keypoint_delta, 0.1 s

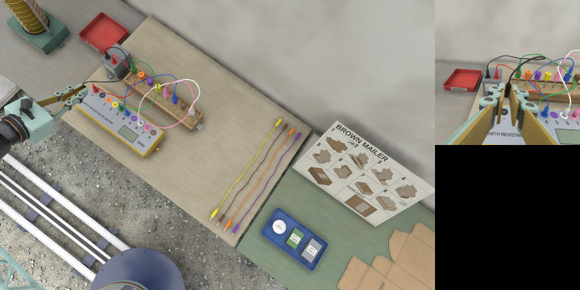R -396 1073 477, 53 45 72, 79 5 -61, 11. Camera 1282, 9 96 26, 100 -9 0

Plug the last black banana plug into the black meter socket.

R503559504504504494488501508
